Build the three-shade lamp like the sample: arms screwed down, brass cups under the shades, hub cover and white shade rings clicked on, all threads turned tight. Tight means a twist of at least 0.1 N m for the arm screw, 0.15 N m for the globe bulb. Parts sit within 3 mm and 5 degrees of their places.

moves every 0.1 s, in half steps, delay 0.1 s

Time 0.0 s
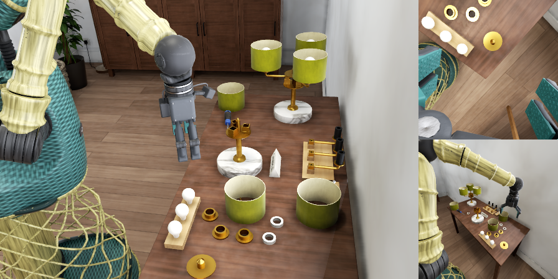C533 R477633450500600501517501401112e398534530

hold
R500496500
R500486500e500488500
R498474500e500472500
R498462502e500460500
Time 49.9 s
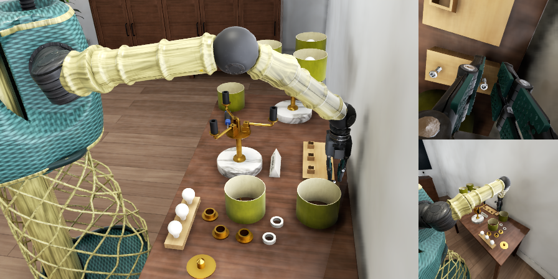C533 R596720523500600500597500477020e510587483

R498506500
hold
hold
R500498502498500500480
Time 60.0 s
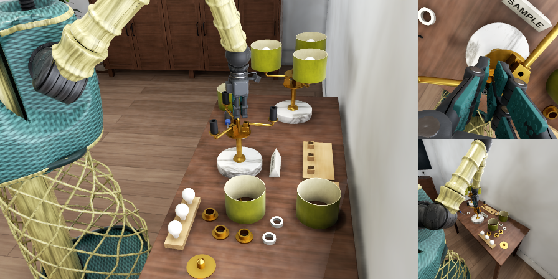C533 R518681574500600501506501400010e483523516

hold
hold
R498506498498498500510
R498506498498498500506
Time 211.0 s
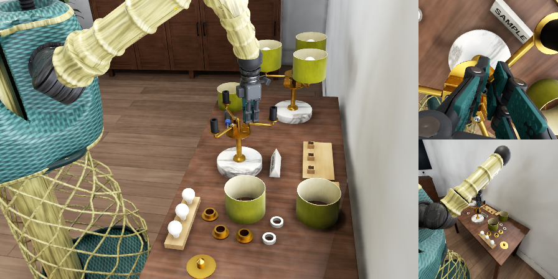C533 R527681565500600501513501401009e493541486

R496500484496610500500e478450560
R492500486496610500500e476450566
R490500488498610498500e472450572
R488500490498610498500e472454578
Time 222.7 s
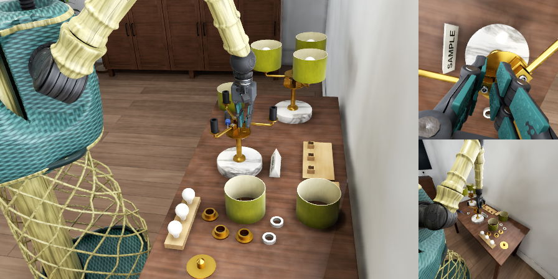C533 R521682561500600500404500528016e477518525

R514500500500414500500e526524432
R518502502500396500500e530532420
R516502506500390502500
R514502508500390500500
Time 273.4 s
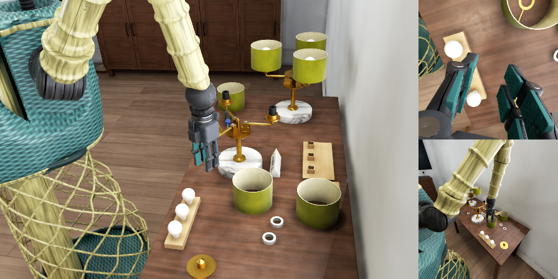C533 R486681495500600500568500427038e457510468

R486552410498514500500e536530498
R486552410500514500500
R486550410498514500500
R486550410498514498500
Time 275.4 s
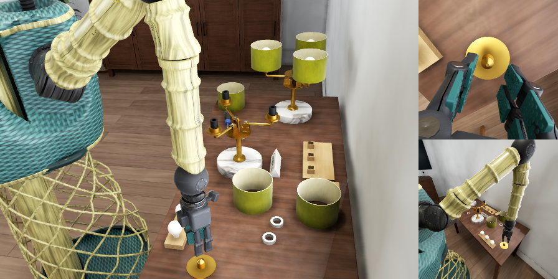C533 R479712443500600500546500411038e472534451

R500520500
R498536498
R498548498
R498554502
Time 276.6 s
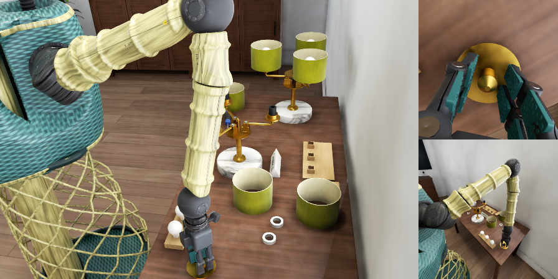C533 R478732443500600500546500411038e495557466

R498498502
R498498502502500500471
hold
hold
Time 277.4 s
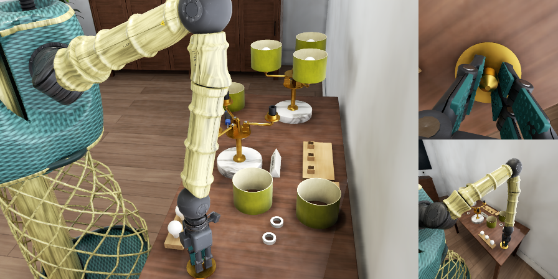C533 R478732443500600500546500411021e494556464

R498468500
R498456502
R498458502
R498468502
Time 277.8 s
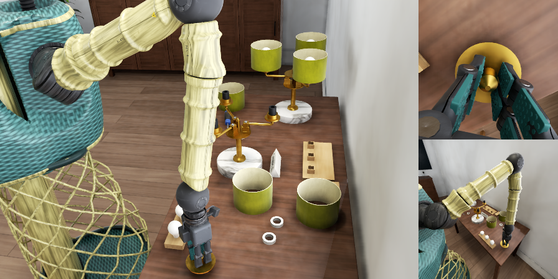C533 R478725443500600500546500411021e490550463

R500484500
R500494500
hold
R500498502
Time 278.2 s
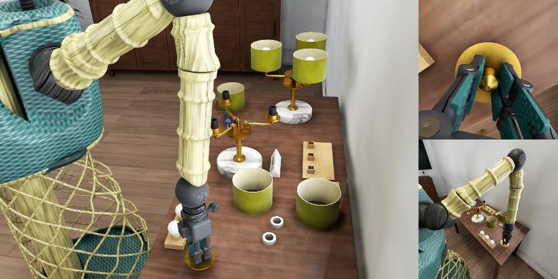C533 R478722443500600500546500411021e485545460

hold
hold
hold
R498494502
R498494504
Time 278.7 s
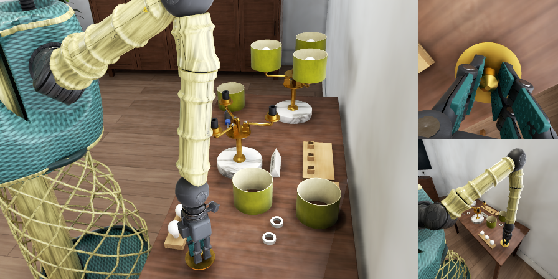C533 R478722443500600500546500411021e485545460

hold
hold
hold
R502488514500502500500
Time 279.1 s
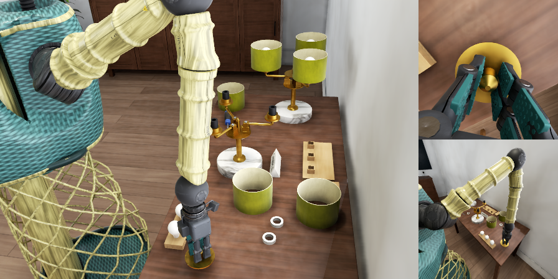C533 R478721444500600500546500411021e485545460

R508476530
R514460554498502500500
R520446574498504500500
R524436586500506500500
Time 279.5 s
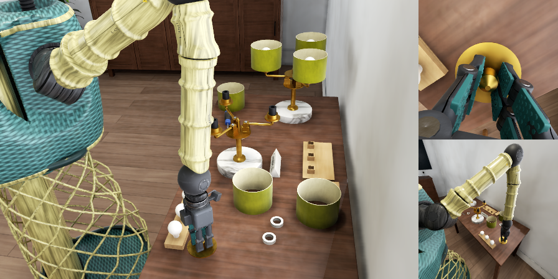C533 R481716452500600500545500411021e485540466

R524434586500506500500
R524436584502504500500
R526438586502504500500
R526438588502506500500
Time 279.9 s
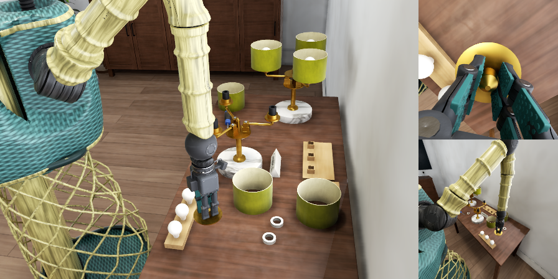C533 R486702470500600500541500409021e477526473

R526436588500506500500
R526436588500504500500
R526436586502504500500
R526438584502506500500e458466498
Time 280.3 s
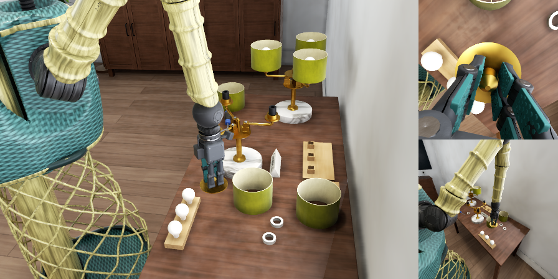C533 R492688489500600499538499407021e467514476

R526438586502506500500e464470504
R528438588500506500500e468474506
R528436588500504500500
R528436586502504500500
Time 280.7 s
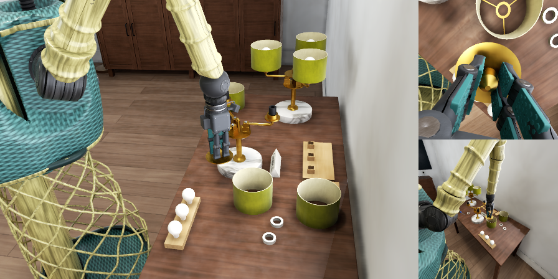C533 R497674508500600499533499406021e459507479

R526438584502506500500
R528442586
R528450590500506500500
R528464592500506500500e510494542
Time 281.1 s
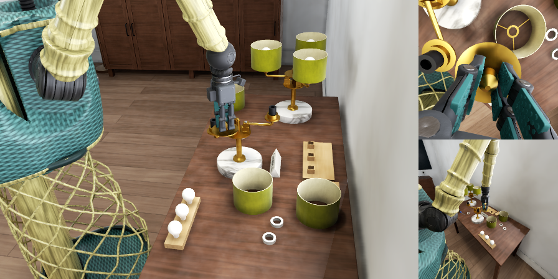C533 R503661527500600499530499405021e454503483

R528482592502506500500e522502548
R530502592502506500500e536512564
R530520594502506498500e544520578
R530536594500506498500e552528584
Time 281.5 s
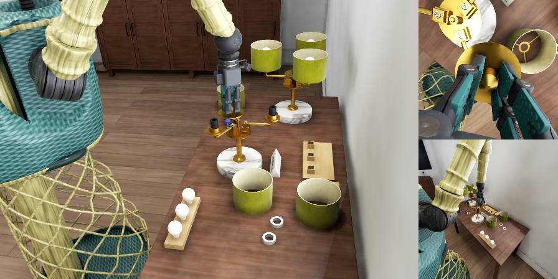C533 R509658547500600499525499403021e458503496

R528546588500506500500e554536586
R524556570502504500500e550538578
R516560550e544538564
R508550528502502498500e534532544
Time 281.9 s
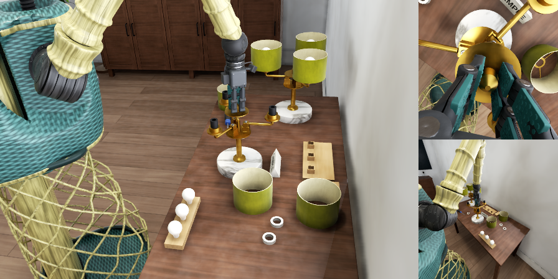C533 R515669564499600499522499402021e469509514

R504534510
R500518500
hold
hold
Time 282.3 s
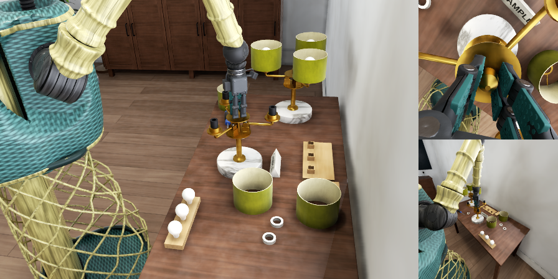C533 R515675567500600500521500402021e474514521

R500498500
hold
R500500502
R498504502
R498508502
R498510500
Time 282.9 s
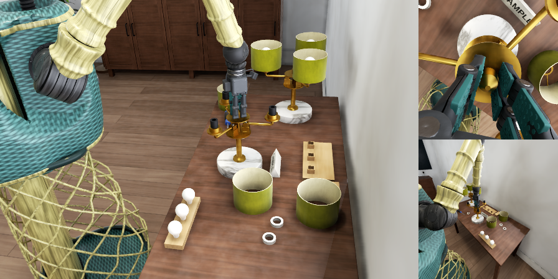C533 R515675567500600500521500402021e474514521

R500508500
hold
hold
hold
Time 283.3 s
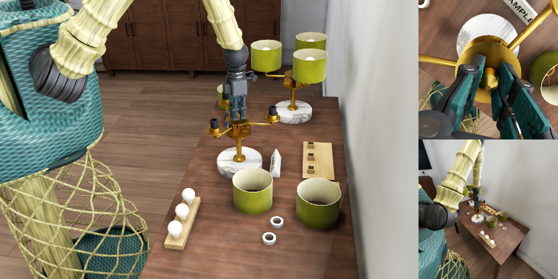C533 R515677567500600500521500402021e475516522

R500498500
R500502500
R500510500
R500518500
R500522502
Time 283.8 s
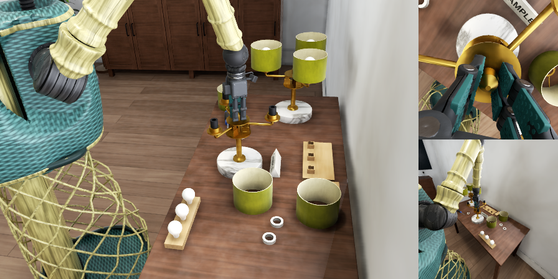C533 R515678567500600500521500402021e476516523

R500526502
R500528500
R502524500
R502514500
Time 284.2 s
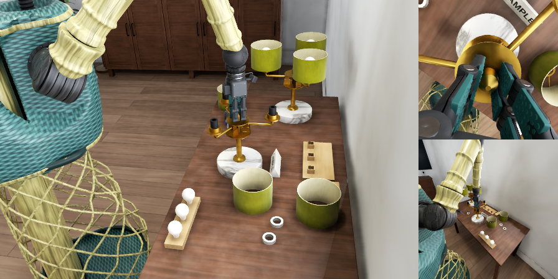C533 R515679567500600500521500402021e476516524

R502502500
R500498502
R502494502
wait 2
R502494502500500500515
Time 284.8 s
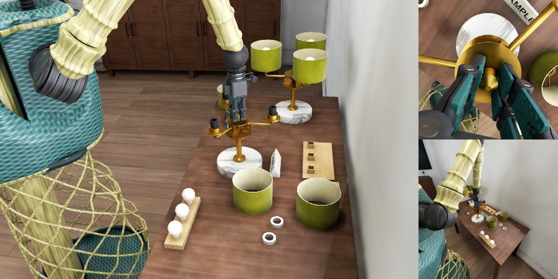C533 R515679567500600500521500402021e476516523

hold
hold
R498500500
R498492500
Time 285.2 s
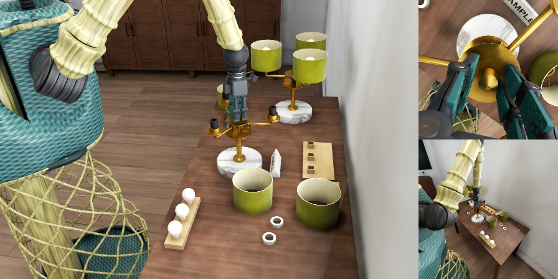C533 R515678567500600500521500402036e476516523

R500478500
R500460492
R502446478
R506452458500500500534e474476436
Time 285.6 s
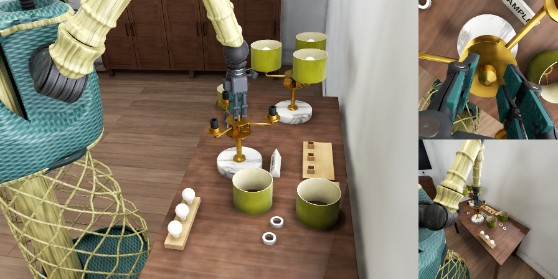C533 R515673566500600499521500402036e473513520

R508474434e486488430
R512504418e500502436
R514530414e514514448
R514550414
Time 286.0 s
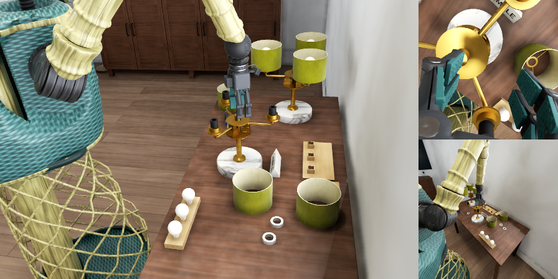C533 R517667553500600500521500402070e470510506

R514562414
R512566414
R512566414
R512566416
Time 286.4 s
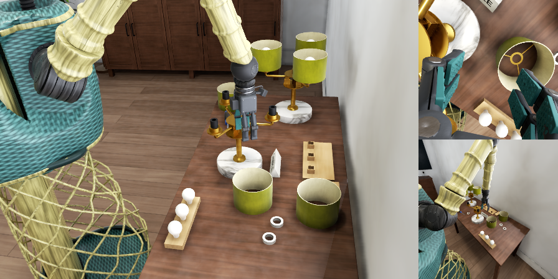C533 R521680534500600500521500402070e476517497

R512564418e532544460
R510554430e526540462
R506538450e518528478
R502520472e510514492
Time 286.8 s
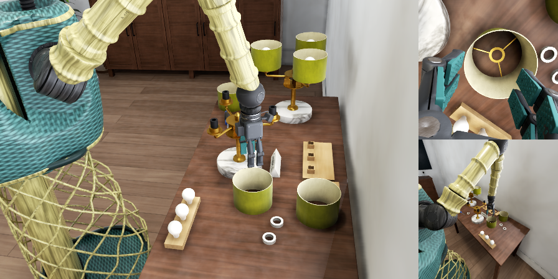C533 R523694517500600500521500402070e483526488

Re504504500
R500498500
hold
hold
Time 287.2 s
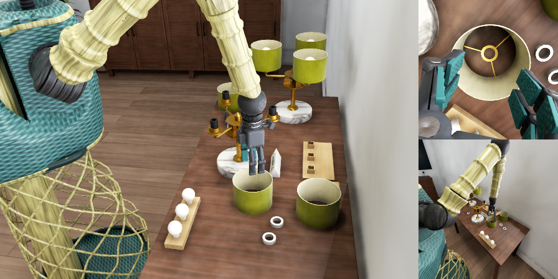C533 R524696513500600500521500402070e484528487

R500514500
R498530498
R498550496
R498562494502500500500
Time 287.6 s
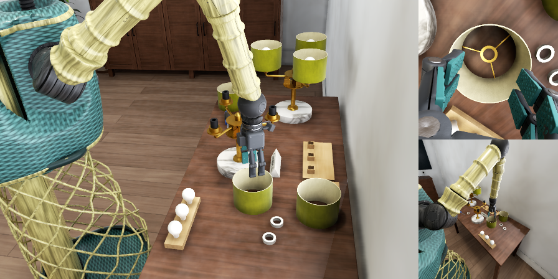C533 R524699513500600499521499402070e486530489

R496564496
R498554498
R498536500
R498520502
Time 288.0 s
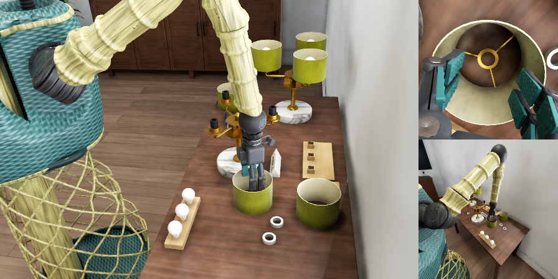C533 R524713512500600500521500402070e494540493

hold
R498502500
hold
hold
